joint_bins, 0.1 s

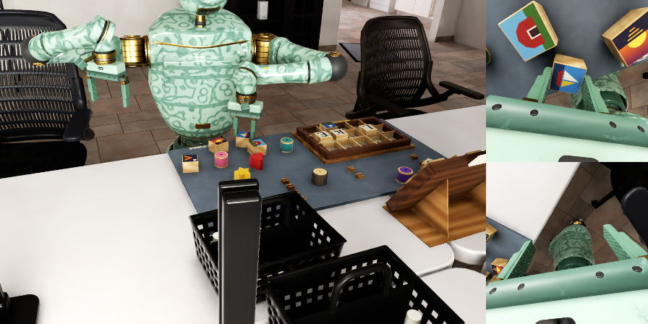R joints 123 74 -77 133 -119 135 -137, 397 -304 195, 1 -1 -100, -51 -86 0, 110. L joints 111 39 -96 136 120 -103 -75, 393 126 52, 0 -1 -100, -40 -92 1, 47. Torso joints 143. Base. Camera 1687 -101 681, -86 15 -49, 16 99 3

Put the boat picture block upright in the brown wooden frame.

128 128 128 128 128 128 128 255 131 128 129 129 131 127 129 86 128 128 128 128
